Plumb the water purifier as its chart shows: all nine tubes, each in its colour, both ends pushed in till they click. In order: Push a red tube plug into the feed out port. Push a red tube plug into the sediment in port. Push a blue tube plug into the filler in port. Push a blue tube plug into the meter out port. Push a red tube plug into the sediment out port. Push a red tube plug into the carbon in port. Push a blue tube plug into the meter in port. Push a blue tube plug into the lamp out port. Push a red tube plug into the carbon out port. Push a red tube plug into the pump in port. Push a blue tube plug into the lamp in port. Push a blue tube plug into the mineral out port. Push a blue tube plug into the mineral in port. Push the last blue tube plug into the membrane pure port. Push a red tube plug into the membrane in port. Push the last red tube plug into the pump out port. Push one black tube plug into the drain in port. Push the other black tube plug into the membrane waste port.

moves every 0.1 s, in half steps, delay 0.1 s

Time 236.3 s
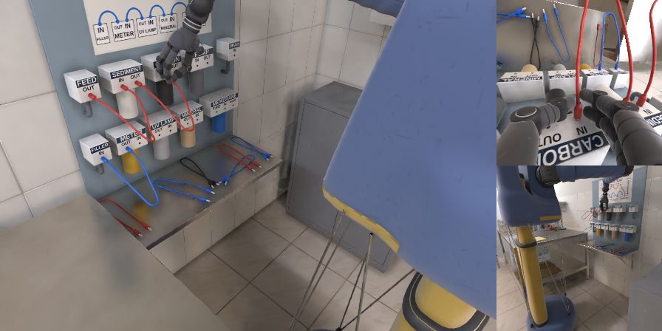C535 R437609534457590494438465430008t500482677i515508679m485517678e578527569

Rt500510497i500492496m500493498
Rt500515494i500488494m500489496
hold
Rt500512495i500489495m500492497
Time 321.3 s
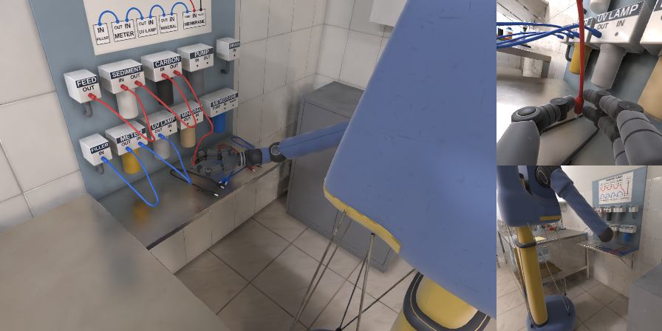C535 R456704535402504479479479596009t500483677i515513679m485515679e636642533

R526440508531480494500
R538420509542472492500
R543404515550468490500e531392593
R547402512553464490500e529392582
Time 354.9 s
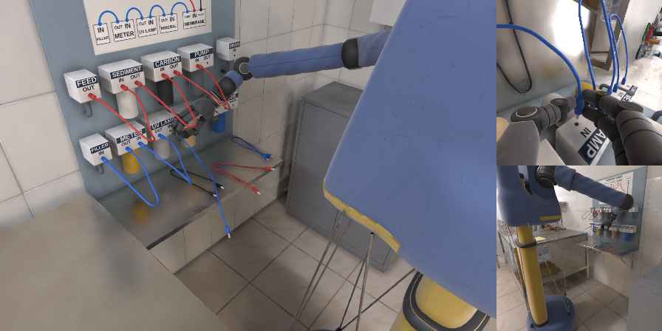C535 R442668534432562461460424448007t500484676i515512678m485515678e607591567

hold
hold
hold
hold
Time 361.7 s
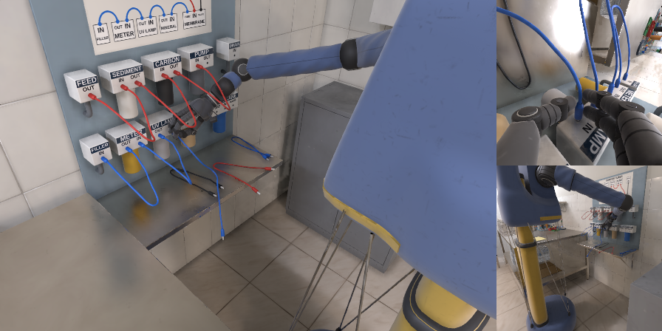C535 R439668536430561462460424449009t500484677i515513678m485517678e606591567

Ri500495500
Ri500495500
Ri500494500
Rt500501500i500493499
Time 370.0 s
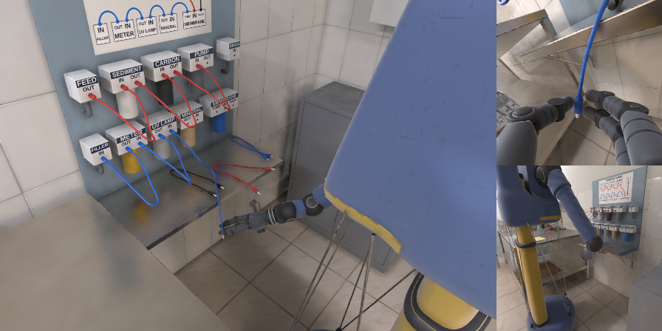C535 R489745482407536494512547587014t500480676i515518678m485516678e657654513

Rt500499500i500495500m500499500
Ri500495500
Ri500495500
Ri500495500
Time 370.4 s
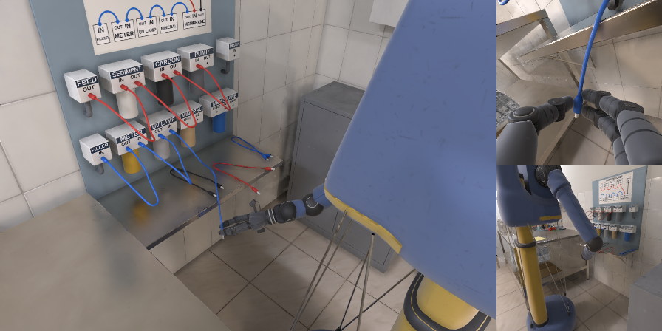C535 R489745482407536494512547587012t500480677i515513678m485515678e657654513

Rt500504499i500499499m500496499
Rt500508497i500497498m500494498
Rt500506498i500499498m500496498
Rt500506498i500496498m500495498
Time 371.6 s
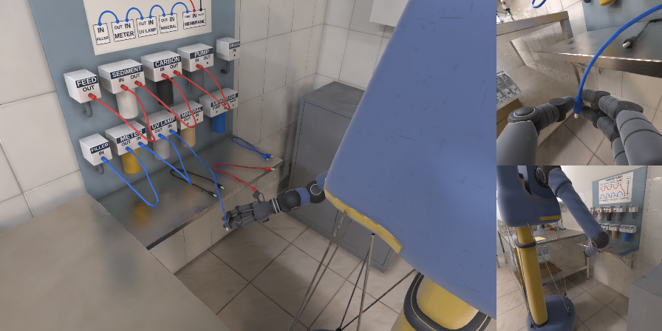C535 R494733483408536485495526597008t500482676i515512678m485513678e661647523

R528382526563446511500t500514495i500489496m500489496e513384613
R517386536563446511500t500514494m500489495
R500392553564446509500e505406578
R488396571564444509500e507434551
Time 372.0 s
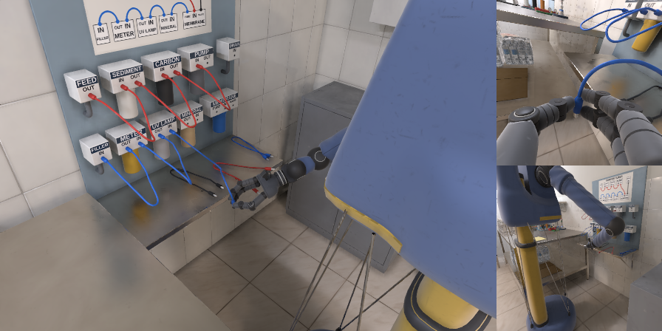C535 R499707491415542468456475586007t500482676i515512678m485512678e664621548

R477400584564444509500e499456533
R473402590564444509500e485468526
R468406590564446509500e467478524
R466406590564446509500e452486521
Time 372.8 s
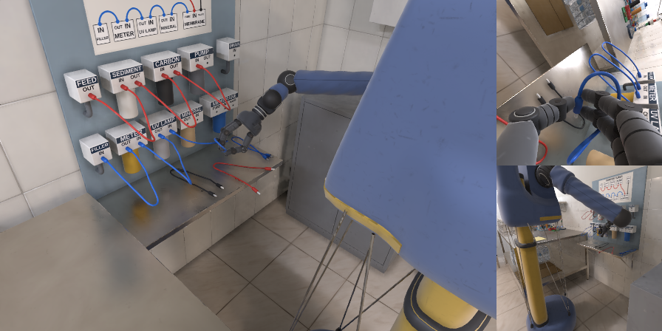C535 R486674525435564458431428497007t500482676i515512678m485512678e652614556

R404460575550460505500
R402470574548462504500
R408474565545468501500
R424480552540476501500
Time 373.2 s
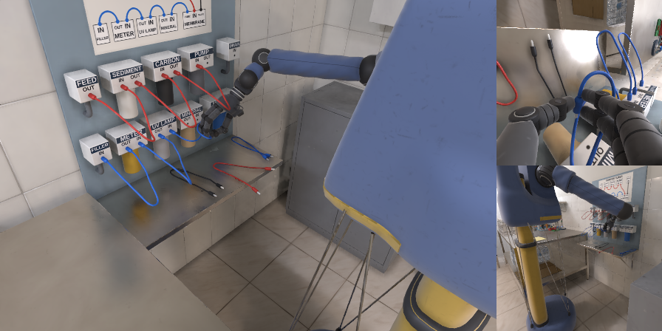C535 R464668543444575466442435451007t500482676i515512678m485512678e620602564

R445484535531484501500
R468490519520492499500
R486494507t500513495m500490496
R494496501506500499500t500511495i500491496m500491496
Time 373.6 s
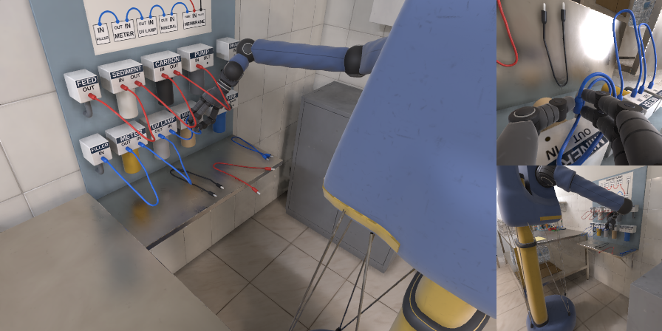C535 R456666549446580473447443437007t500482676i515512678m485512678e611597565

Rt500510496i500492497m500492497
hold
R499498497
R503498492
R509498487
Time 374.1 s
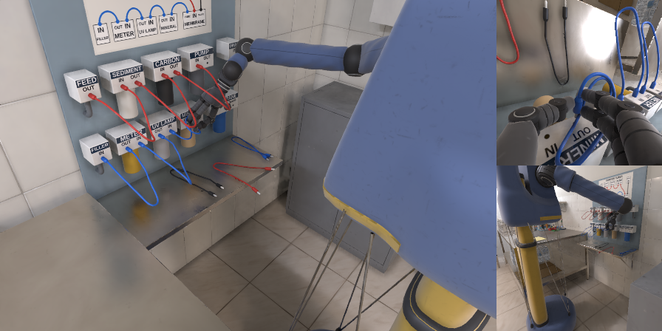C535 R456666549447580474447444436008t500482676i515512678m485512678e610597565

R520498477
R531496468
R543498461497500498500
R547500455494500494500e531502504
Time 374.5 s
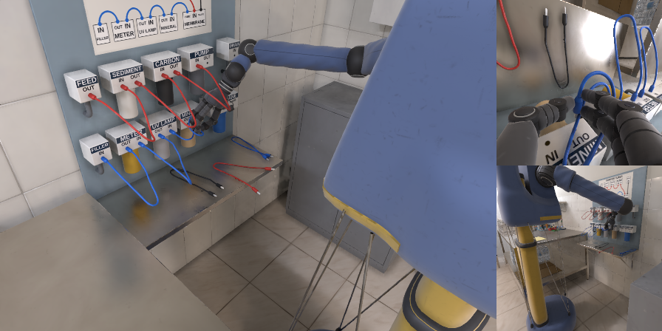C535 R460666546446580474447444436008t500482676i515512678m485512678e614598565

R550504454491500492500e527500503
R549504456489498488500t500512495i500490496m500490496
R551506457486498485500t500514495i500489496m500489496
R551508457485500483500t500514494i500489495
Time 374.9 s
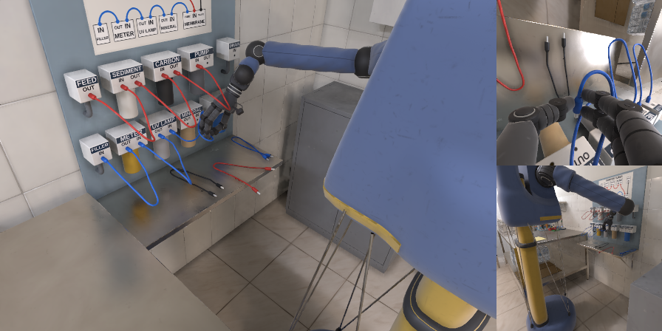C535 R472667535452582469443444440008t500482676i515512678m485512678e621598566

R552508458483500482500
R552508458483498482500
R552508458483498482500
R551508457483498482500e508490506
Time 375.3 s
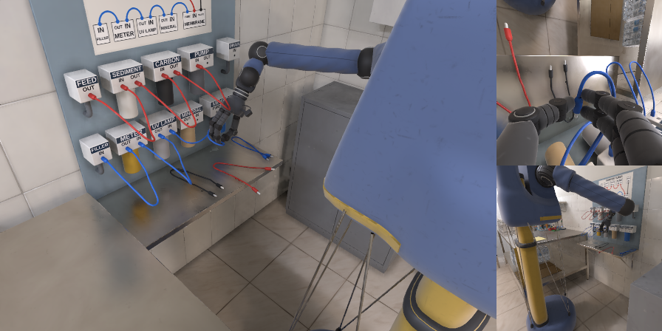C535 R483669527462583460436445446007t500482676i515511678m485512678e624599565

R548506460484498484500e508474513
R542504466487498487500e507476512
R531504475491500489500e504490505
R520502482493500493500t500513495i500490496
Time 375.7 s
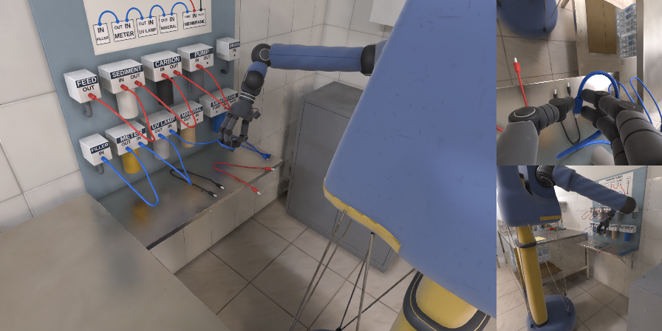C535 R492671520469582452431446451007t500482676i515511678m485512678e626596567

R509500490t500512495i500491496m500491496
R503498495497498498500t500510496i500492497m500492497
hold
hold
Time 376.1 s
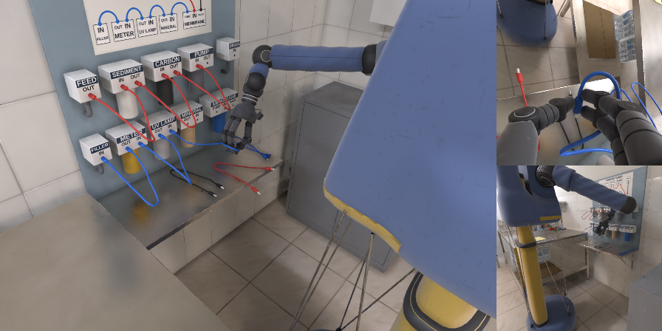C535 R495671518472582449430447453008t500482676i515512678m485512678e626596567

R509498501504504501500
R523496508508512503500
R545496519512522508500
R562496530517530511500
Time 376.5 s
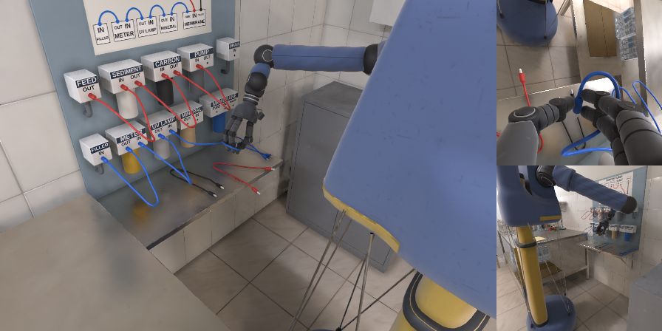C535 R498671520469583453428448455008t500482676i515512678m485512678e635596567

R581496538520540513500t500511496
R588494545523546516500t500512495i500490496m500490496
R590494549523546516500t500514495i500489496m500489496
R585494553523544513500t500514494i500489495m500489495e640470474
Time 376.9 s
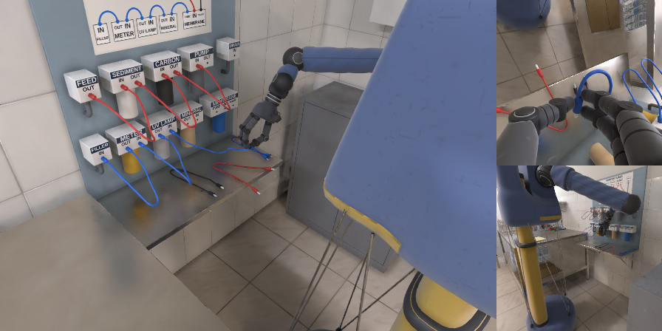C535 R514671529451584478422446469008t500482676i515512678m485512678e666594564

R578494560520544509500e619464477
R572492565518542505500t500514494i500488495m500488495
R568492570517540504500
R564490570517538504500
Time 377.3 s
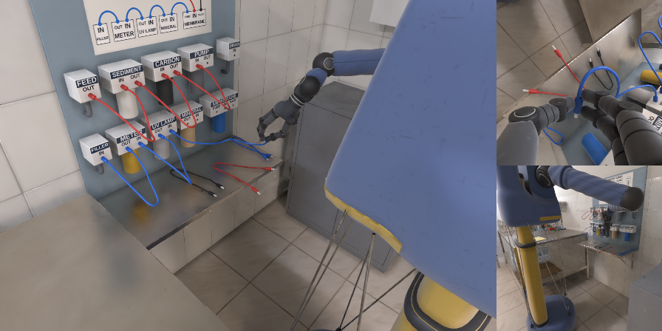C535 R528670542444583503418445484007t500482676i515512678m485512678e682588561

R560492565515536503500
R550492555513530502500
R534494540512522501500
R520496523507514500500t500512495i500490496m500490496
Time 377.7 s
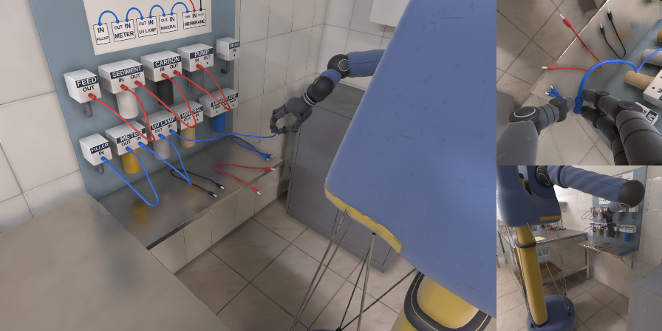C535 R541668556446581525417445499007t500482676i515512678m485512678e695583557

R510496509t500514495i500489496m500489496
Rt500510497i500492497m500492497
hold
Rt500510496
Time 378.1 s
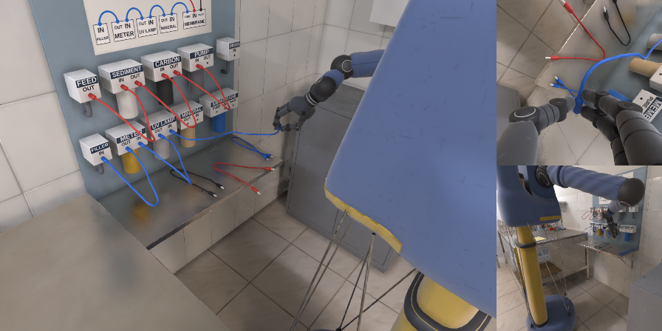C535 R544668560448580530417444503008t500482676i515512678m485513678e697582557

R498498499
R493496507500496500500
R483494518502488501500
R471490536502476501500
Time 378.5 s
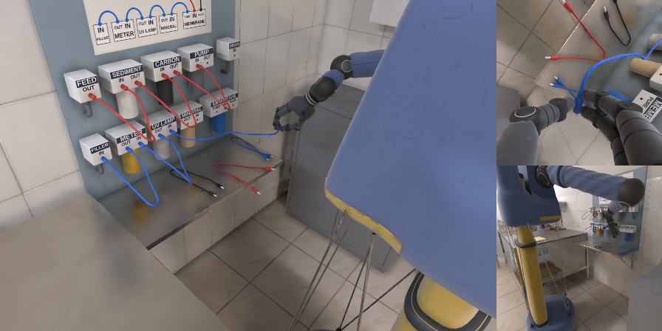C535 R543668561448580530417445502008t500482676i515512678m485513678e696582557

R459490554500464500500t500511495i500490496m500491496e482486512
R444486568500456500500t500513495i500489496m500489496e467486521
R432486572500450500500t500514494i500488495m500488495
R420486564500446500500t500515494
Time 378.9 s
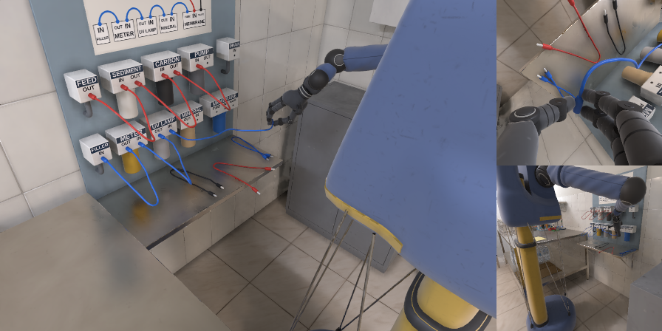C535 R535667571442580518419445483007t500482676i515512678m485513678e692580559

R414486553500446500500
R405484540500448500500
R401486525501452498500
R403490504501460498500
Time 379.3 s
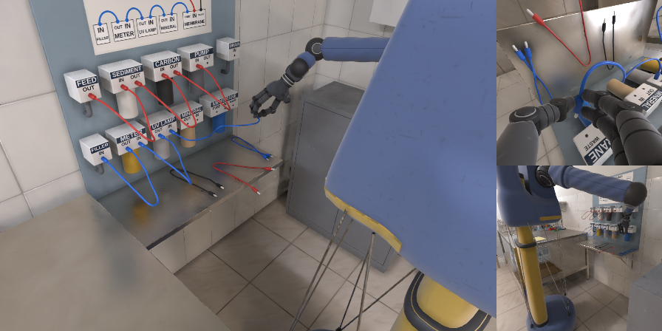C535 R514665583440579491434444450007t500483676i515512678m485513678e667584568

R406492485501468498500
R410494461501476498500
R414496442501486498500t500513495m500489496e412508508
R419498431502492501500t500510496i500491496m500491496
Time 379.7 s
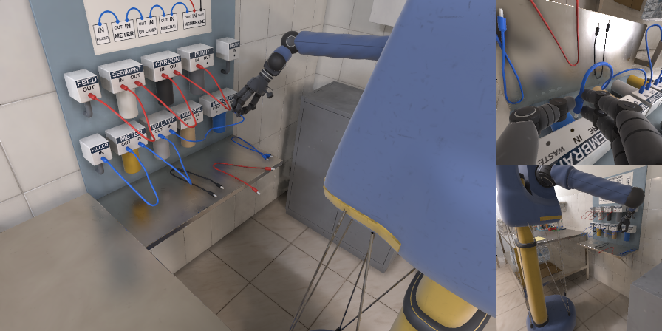C535 R497664581443580479445444438007t500483676i515512678m485513678e650586570

R422496430502494501500
R428500435500494500500
R439498444500494500500
R456498458
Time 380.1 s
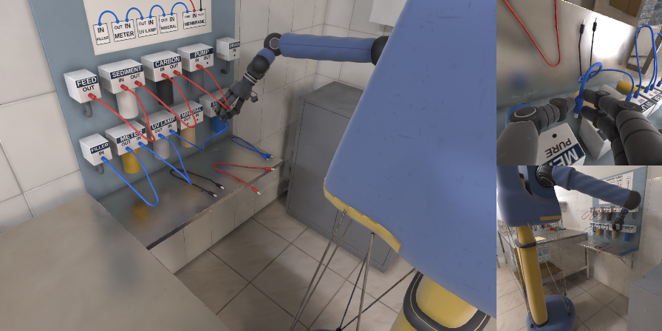C535 R479665565445580476449445434008t500482676i515512678m485513678e632590570

R473498472
R490498486
hold
R499496497
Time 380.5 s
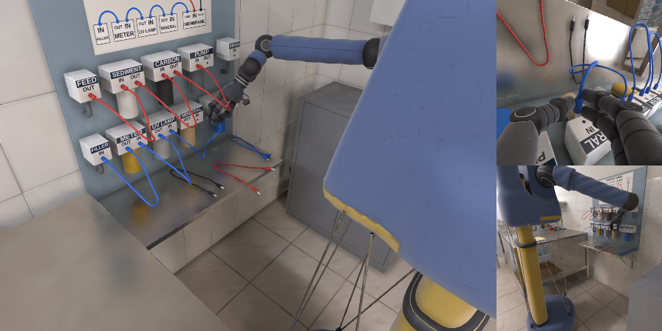C535 R474665561445580475449445434008t500483676i515512678m485513678e629590570

hold
hold
hold
R501496496
hold
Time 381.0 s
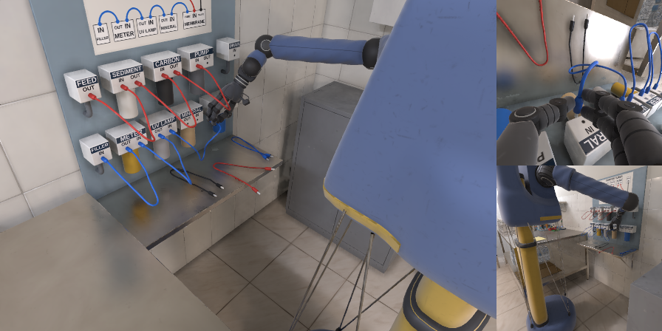C535 R473665561445580475449445434008t500483676i515512678m485513678e628591570

hold
hold
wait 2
R494498491
R487498484
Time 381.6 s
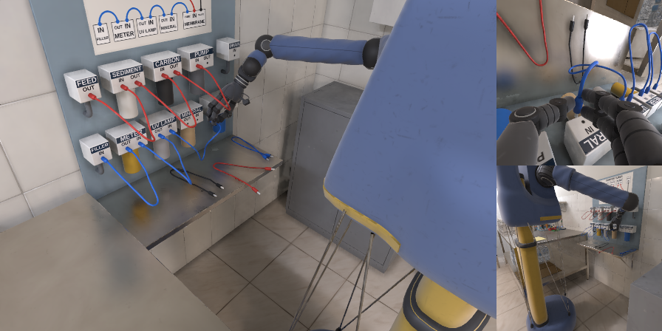C535 R474665561445580475449445434008t500483676i515512678m485513678e628591570

R475498473
R466498465
R458498459
R455500460502500501500
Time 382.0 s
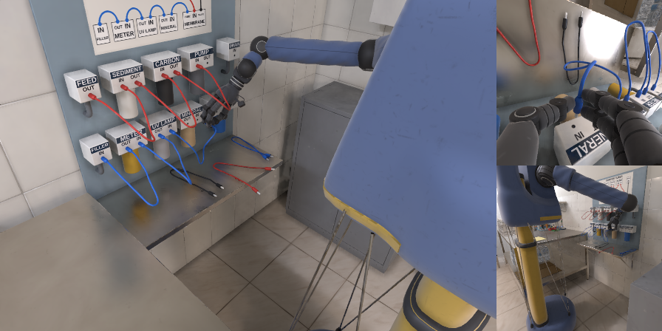C535 R468665555445580475450445434008t500483676i515512678m485513678e624592569

R455502467
R456504475e456502494
R464502485
R475500490
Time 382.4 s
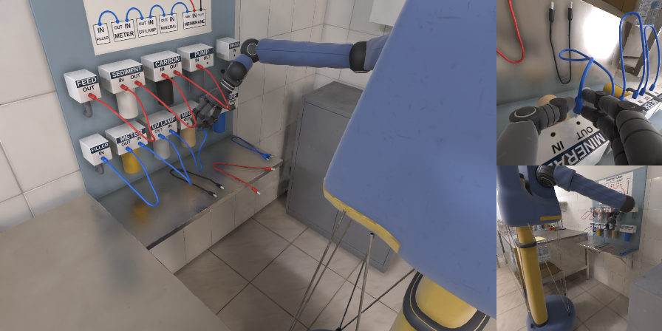C535 R458666550445580476450445434008t500483676i515512678m485513678e615594567

R488498497
R497496498
hold
hold
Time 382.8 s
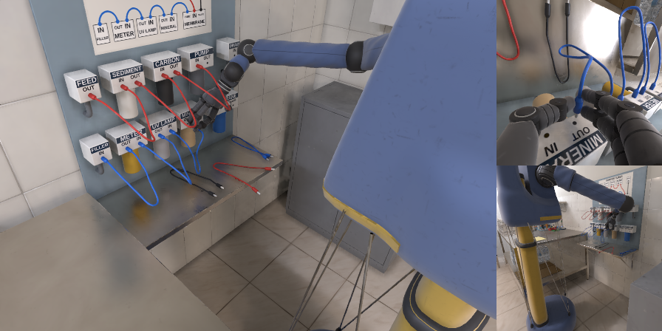C535 R456666549445580476450445434008t500483676i515512678m485513678e612594567

R496498502500498500500
R492498504
R490498508500498500500
R491498506
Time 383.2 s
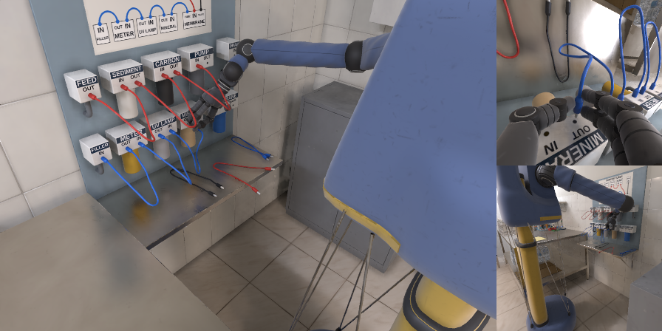C535 R455667550445580475451445433008t500483676i515512678m485513678e610593567

R494496506
R495496504
R495496504
R493498503
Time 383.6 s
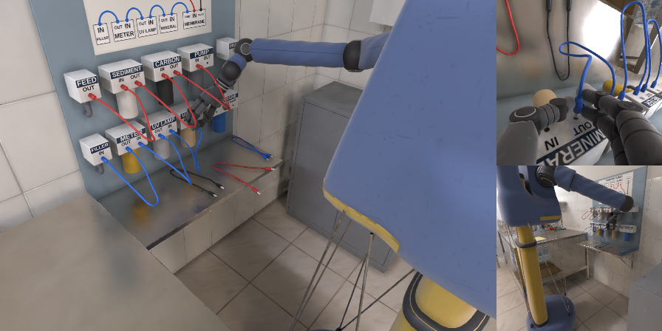C535 R454666552445580475451445433008t500483676i515512678m485513678e609593567

R491498503
R491498503
R494496501
R497496501t500512495i500490496m500490496
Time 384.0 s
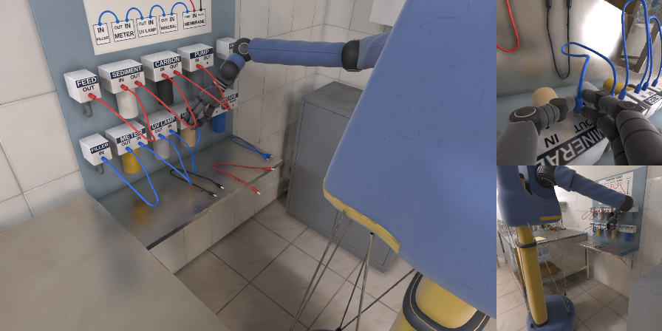C535 R452667553445580475451445433008t500482676i515512678m485513678e607592566

Rt500513495i500489496m500489496
Rt500515494i500488495m500487495
hold
hold
hold
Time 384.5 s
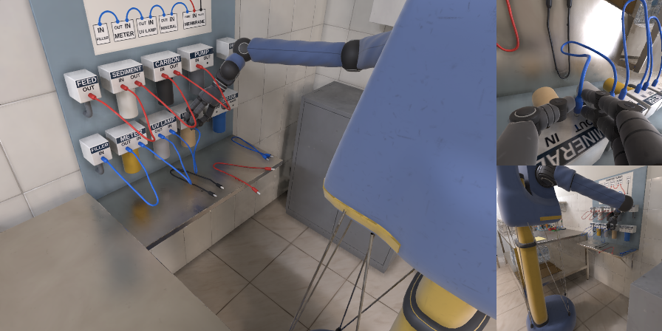C535 R452667553445580475451445433007t500483676i515512678m485513678e607592566

R496496499
R494496501t500514494m500488495
R494496501t500509496i500493497m500493497
Rt500501499i500503499m500502499
Rt500494500i500509500m500508500
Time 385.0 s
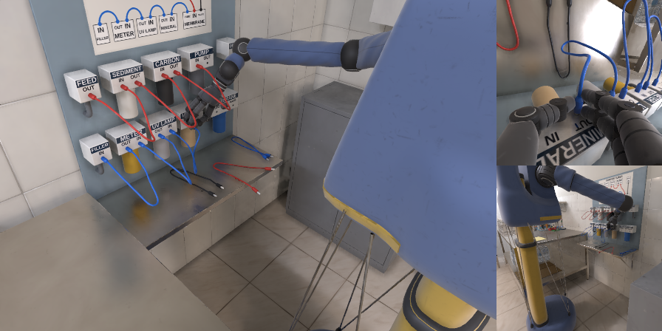C535 R452667554445580475451445433009t500482676i515513678m485514678e607592566

Rt500493501i500510500m500509500
Rt500493501i500508500m500508500
Rt500498500i500504500m500503500
Ri500501500
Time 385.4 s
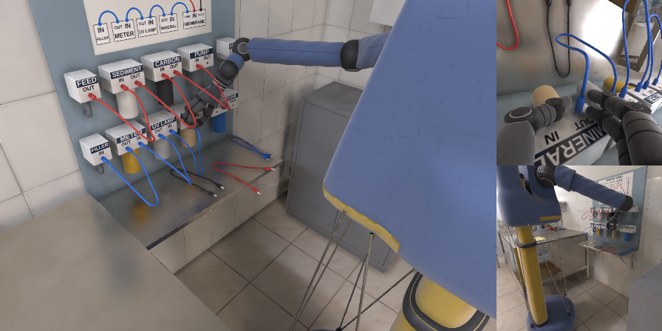C535 R451667554445580475451445433024t500476677i515522678m485522678e607592566

R501498496t500501500
R509502487499506502500
R516504480498510503500t500503500i500497500m500497500
R516504484498508503500t500504500i500496500m500496500
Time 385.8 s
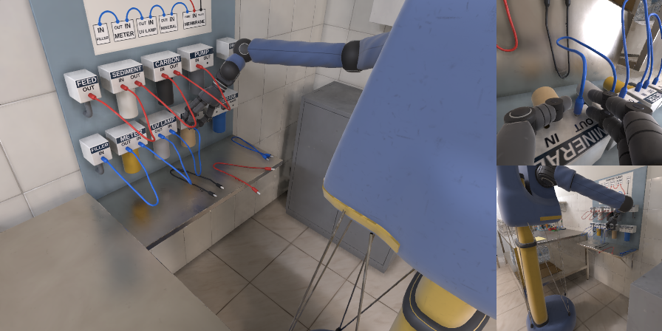C535 R453667552443579476449444435023t500477676i515522678m485522678e610594566

R507500493499504502500t500504500i500496500m500496500
Rt500504500i500496500m500496500
Rt500504500i500496500m500496500
Rt500504500i500496500m500496500
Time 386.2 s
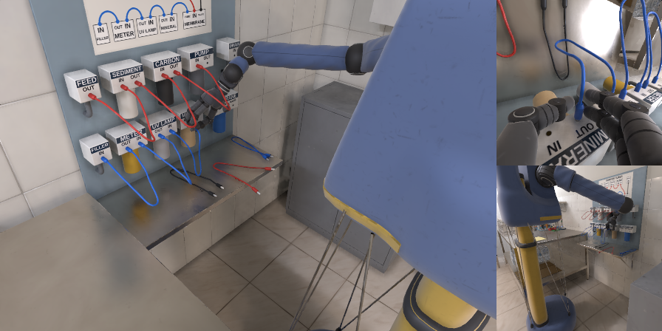C535 R454668551442578477448443436013t500482676i515517678m485517678e612595566

Rt500504500i500496500m500501500
Rt500499500i500496500
Rt500499500i500496500
R499496497i500495500
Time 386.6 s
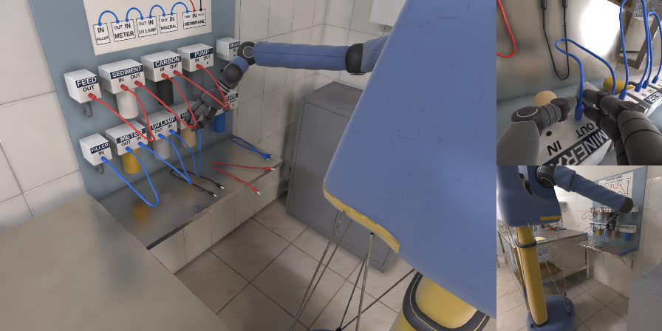C535 R454668552442578477448443436010t500484677i515514678m485518678e612595566

Ri500495500
Ri500495500
Ri500494500
Ri500494499
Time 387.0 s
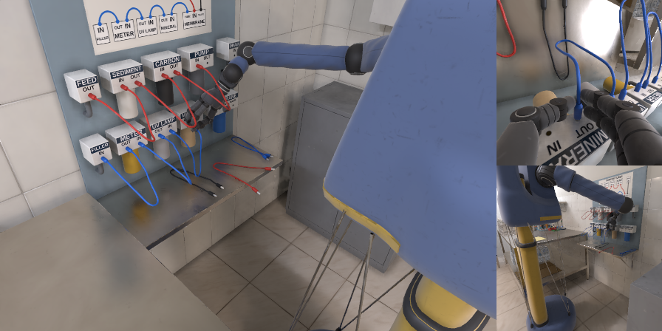C535 R454667552442578477448443436009t500482677i515509679m485518678e612595566

Ri500493499
Rt500506498i500495498m500496499
Rt500512495i500491495m500491497
Rt500517493i500487494m500488496
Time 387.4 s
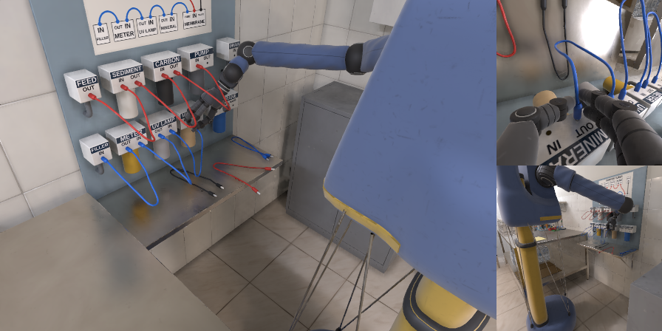C535 R454667552442578477448443437006t500483677i515507679m485517678e612595566

hold
hold
hold
hold
R498494499494500494500
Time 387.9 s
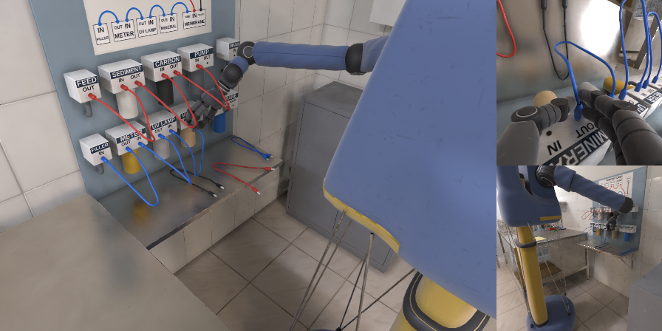C535 R454668552442578477448443437003t500485676i515506678m485515677e612595566

R497492501491498489500
R493492503492498490500t500513495i500490495m500492497
R491494506t500514494i500489495m500491497
R487496508t500515494
